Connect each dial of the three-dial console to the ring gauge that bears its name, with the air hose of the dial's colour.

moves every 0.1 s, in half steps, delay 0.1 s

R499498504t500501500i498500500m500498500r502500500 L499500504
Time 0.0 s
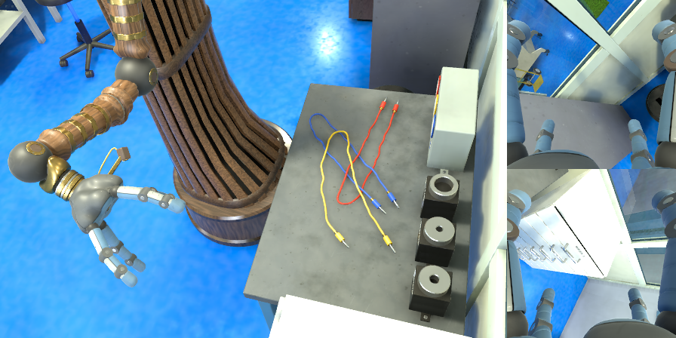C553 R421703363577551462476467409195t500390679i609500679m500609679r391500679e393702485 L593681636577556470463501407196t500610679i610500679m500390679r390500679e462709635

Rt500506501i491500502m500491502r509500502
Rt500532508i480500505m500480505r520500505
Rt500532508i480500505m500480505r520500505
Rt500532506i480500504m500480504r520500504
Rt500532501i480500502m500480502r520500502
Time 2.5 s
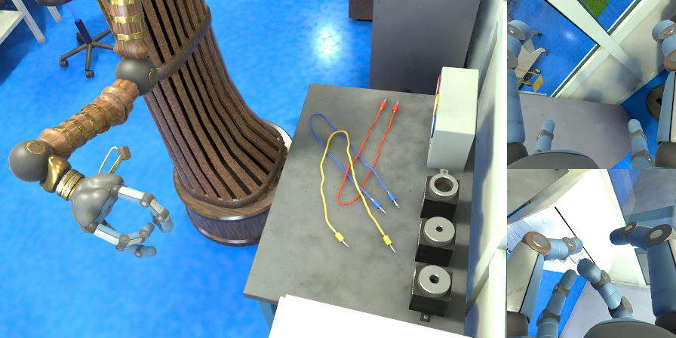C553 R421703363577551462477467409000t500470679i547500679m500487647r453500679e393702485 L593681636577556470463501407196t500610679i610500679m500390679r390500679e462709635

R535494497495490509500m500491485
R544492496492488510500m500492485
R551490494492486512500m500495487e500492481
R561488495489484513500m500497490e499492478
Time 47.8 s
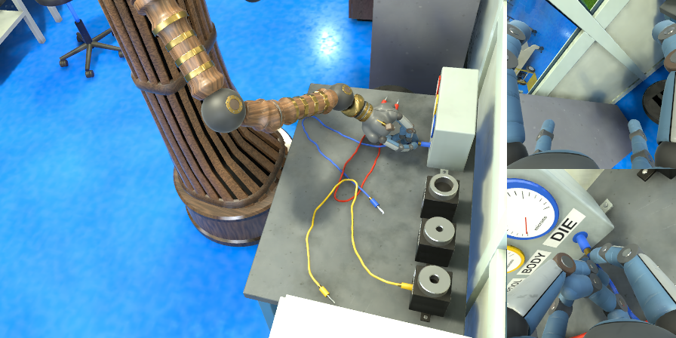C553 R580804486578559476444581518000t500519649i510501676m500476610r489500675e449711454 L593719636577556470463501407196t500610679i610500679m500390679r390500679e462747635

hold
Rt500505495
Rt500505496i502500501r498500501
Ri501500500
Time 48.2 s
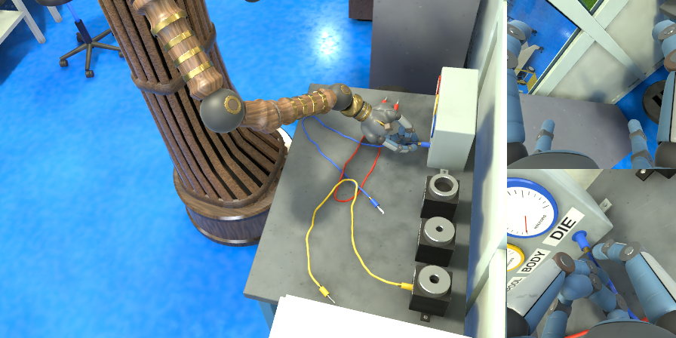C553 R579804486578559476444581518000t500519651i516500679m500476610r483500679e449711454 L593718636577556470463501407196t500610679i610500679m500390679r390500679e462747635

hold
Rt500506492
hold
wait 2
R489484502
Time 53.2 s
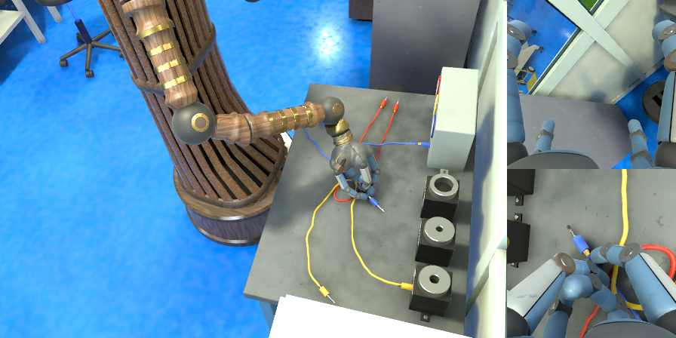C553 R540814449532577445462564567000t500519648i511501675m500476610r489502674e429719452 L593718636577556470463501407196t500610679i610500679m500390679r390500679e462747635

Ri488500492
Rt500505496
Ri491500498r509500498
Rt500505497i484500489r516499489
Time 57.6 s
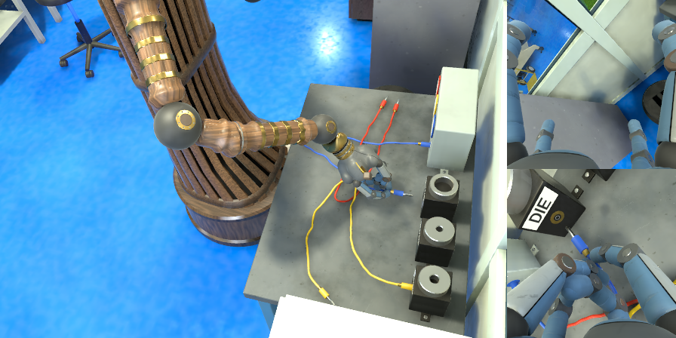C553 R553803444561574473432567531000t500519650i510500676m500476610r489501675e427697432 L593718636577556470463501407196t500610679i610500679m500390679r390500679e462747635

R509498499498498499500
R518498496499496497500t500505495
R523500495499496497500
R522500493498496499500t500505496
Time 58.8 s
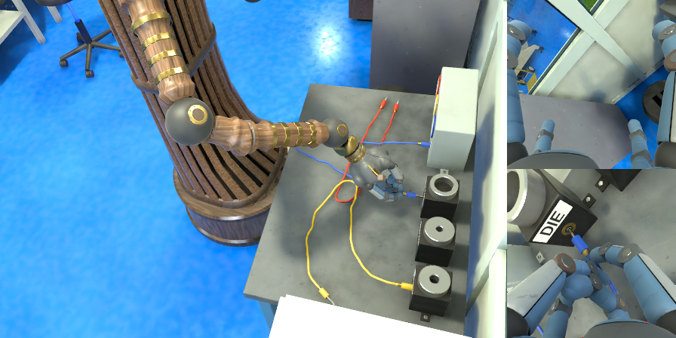C553 R561804442563573474432568528000t500519650i510500676m500476610r489501675e434696433 L593718636577556470463501407196t500610679i610500679m500390679r390500679e462747635

Rt500505495
hold
R500498500499500497500t500505496
R502498501498498493500
R504498499497494490500t500505496
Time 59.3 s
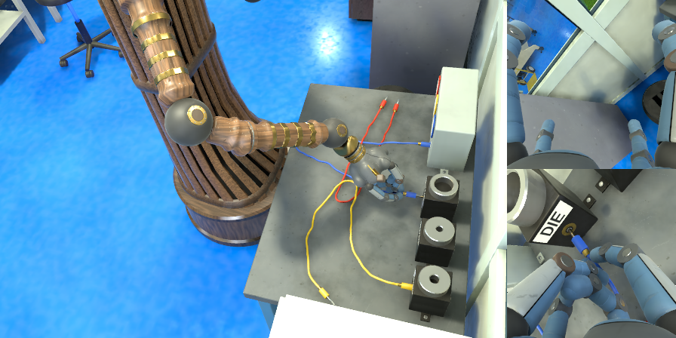C553 R562803442564572474433569527000t500519651i510500676m500476609r489501675e433696433 L593718636577556470463501407196t500610679i610500679m500390679r390500679e462747635

R510498497495492484500
R515498494493490478500t500506492
R515498494492492480500
R516496495494494485500
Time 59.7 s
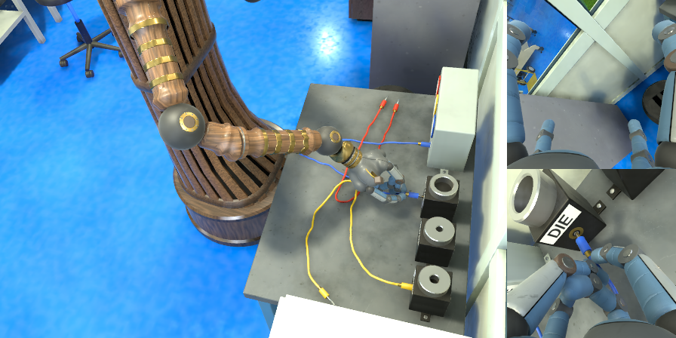C553 R564803441573563475440578520000t500519650i510503676m500477610r489503675e427703436 L592718636577556470463501407196t500610679i610500679m500390679r390500679e462747635

R521494494
R525492494499498496500
R528492493t500505495
R530492491i484494490r517491489
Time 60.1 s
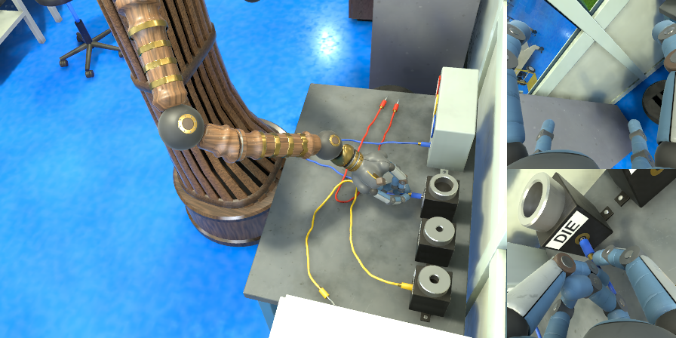C553 R567803440577559476443580518000t500519650i510506675m500476609r489507675e426706439 L592718636577556470463501407196t500610679i610500679m500390679r390500679e462747635

R530490491t500505496r517488489e525502508
R528490493
R526492492t500505496
hold
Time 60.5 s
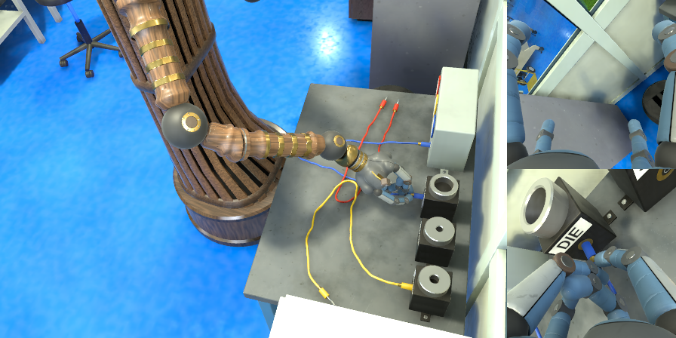C553 R569802439576560476443580518000t500519652i510510674m500476610r489510674e428706439 L592718636577556470463501407196t500610679i610500679m500390679r390500679e462747635

R523492493t500506493
Rt500505492
R521494494
R511496498
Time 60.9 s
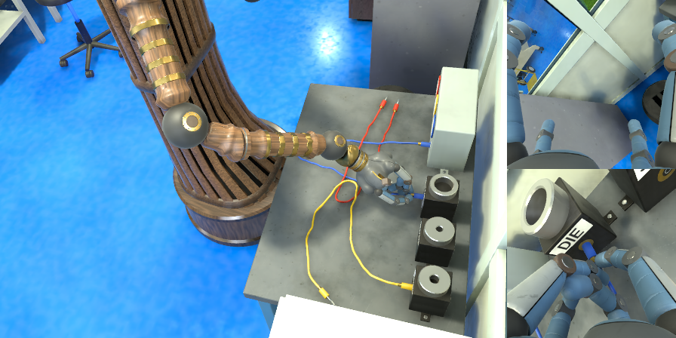C553 R570802439576560476443580518000t500519650i510510674m500476610r489510673e429705439 L592718636577556470463501407196t500610679i610500679m500390679r390500679e463747635

R504500499
R497502503t500505495
R490504505t500505496
R487504506
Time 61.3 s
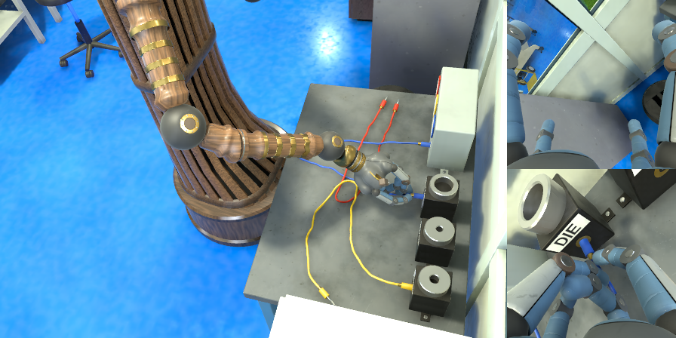C553 R568803440577560476443580518000t500519650i510504675m500476609r489504674e427707439 L593718636577556470463501407196t500610679i610500679m500390679r390500679e463747635

R489502509t500505496i484498490
R494500506t500505496
hold
R497496503t500506492
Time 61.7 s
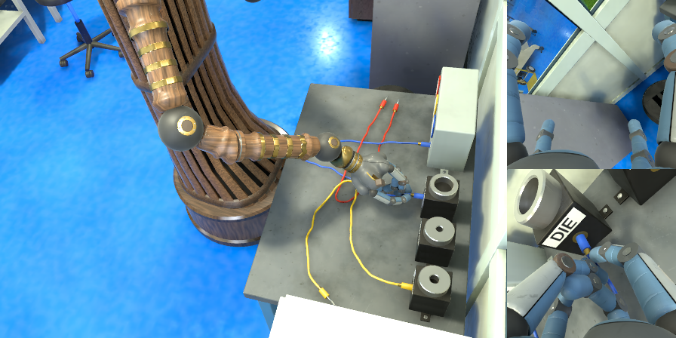C553 R566804440577559476444581518000t500518653i510499676m500476610r489499675e424709440 L593718636577556470463501407196t500610679i610500679m500390679r390500679e462747635

Rt500506491
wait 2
Ri490502495r512497494
Rt500505495i507501503r494501504
hold
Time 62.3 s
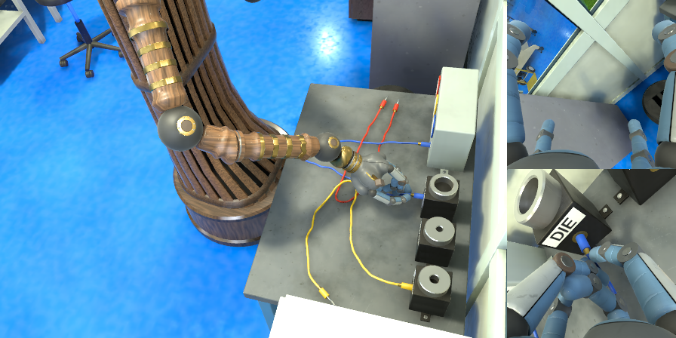C553 R566804440577559476444581518000t500519649i510499676m500476610r489499675e424709440 L593718636577556470463501407196t500610679i610500679m500390679r390500679e462747635

Rt500505496
Rt500505496
Rt500505497
Rt500505496
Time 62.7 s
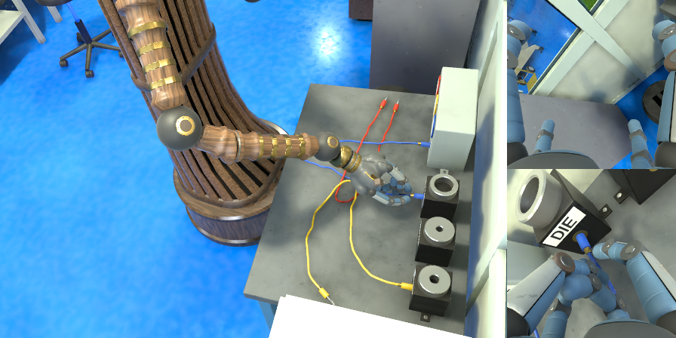C553 R566804441577559476444581518000t500519651i517500678m500476609r484500679e424709440 L593718636577556470463501407196t500610679i610500679m500390679r390500679e462747635

Rt500506492
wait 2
Rt500505494
R492492504
R484478505t500505495
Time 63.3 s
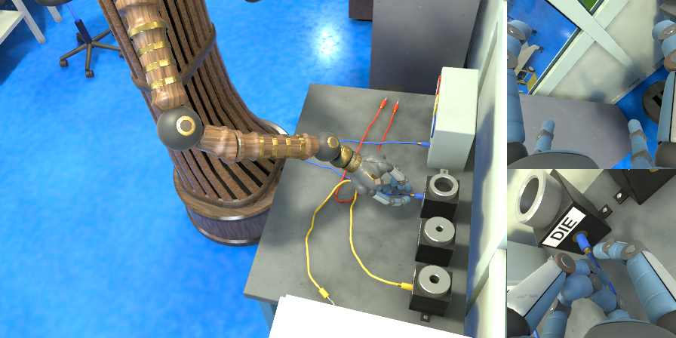C553 R566804441577559476444581518000t500519650i517500679m500476609r484500679e424709440 L593718636577556470463501407196t500610679i610500679m500390679r390500679e462747635

R478464514500496500500t500505495
R478456528499488502500t500505496r499500500
R483460545498478506500t500505496
R495470564499464508500t500505496
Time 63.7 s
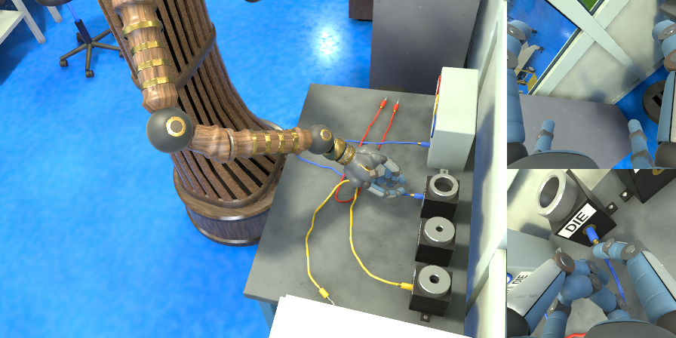C553 R561796445578560481442580514000t500519651i517500679m500476609r483500679e420703435 L593718636577556470463501407196t500610679i610500679m500390679r390500679e462747635

R505478578501454511500
R509478585500448513500t500506492
R508482587500446513500
R508486589501446511500
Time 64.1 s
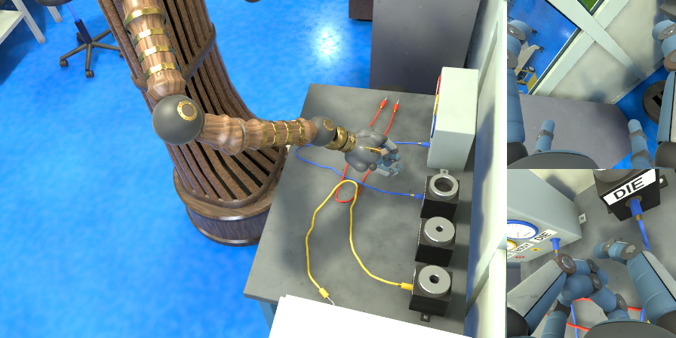C553 R562792463575565507435576491000t500519651i517500679m500477610r483500679e430685426 L593718636577556470463501407196t500610679i610500679m500390679r390500679e462747635

R509494592499446510500
R511502592497446509500
R511512592497444509500t500505495
R509522592497444509500
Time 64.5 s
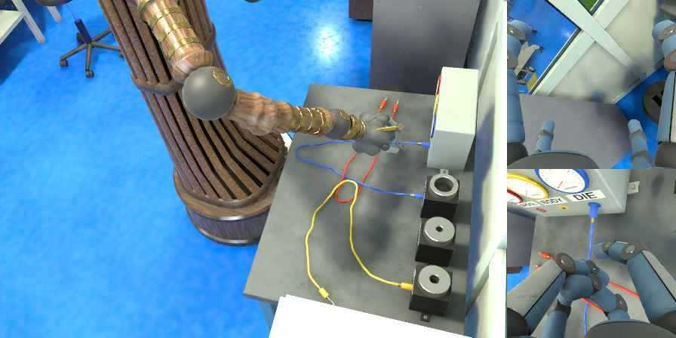C553 R564792484562571534439571464000t500519650i517500679m500476609r483500679e452669427 L593718636577556470463501407196t500610679i610500679m500390679r390500679e462747635

R510528590496448507500t500505496
R510530588496450505500t500505496
R507528578496454505500t500505496e585508573
R506524563496462505500t500505495e572508569
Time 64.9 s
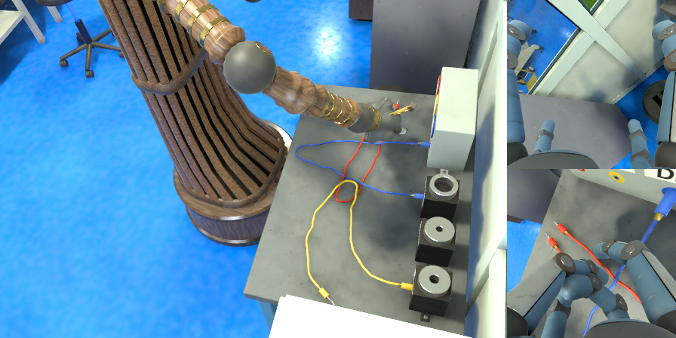C553 R566799504541575552455567440000t500518652i517500679m500476610r483500679e473666439 L593719636577556470463501407196t500610679i610500679m500390679r390500679e462747635

R505518548497472503500t500506492e551512555
R502512532499482502500e531512538
R499506516499490502500e518510523
R498502506e507506511
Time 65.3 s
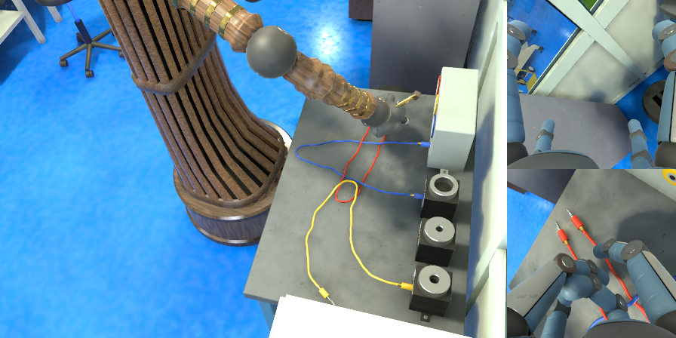C553 R567803514528576558466565431000t500519650i517500679m500476610r483500679e484668450 L593719636577556470463501407196t500610679i610500679m500390679r390500679e462747635

R497498501e503504505
Re503504505
Rt500505495
Rt500505496
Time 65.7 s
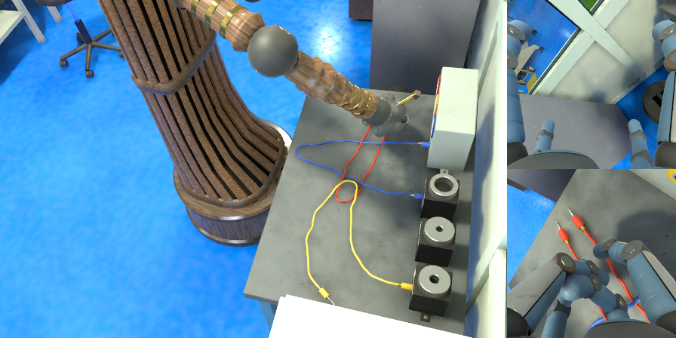C553 R567803514528577558467564431000t500519650i517500679m500476609r483500679e485668451 L593718636577556470463501407196t500610679i610500679m500390679r390500679e462747635

hold
Rt500505496
Rt500505495
R496498499t500506492
hold
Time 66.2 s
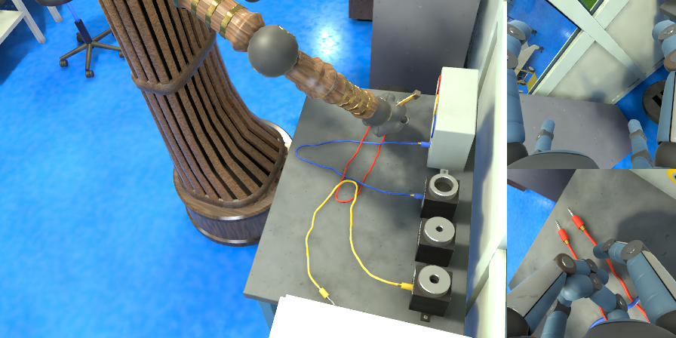C553 R567803514528577558467564431000t500518652i517500679m500477610r483500679e485668451 L593719636577556470463501407196t500610679i610500679m500390679r390500679e462747635

R498498499
hold
R499500502
R506506515501498498500t500505495
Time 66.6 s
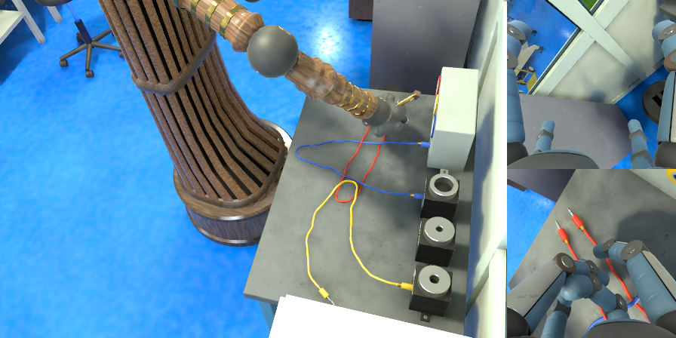C553 R566803514528577558467564431000t500519650i517500679m500476609r483500679e485668451 L593718636577556470463501407196t500610679i610500679m500390679r390500679e462747635

R512512527
R519520542500496500500t500505495
R524528553t500505496
R517530542498498499500t500505496
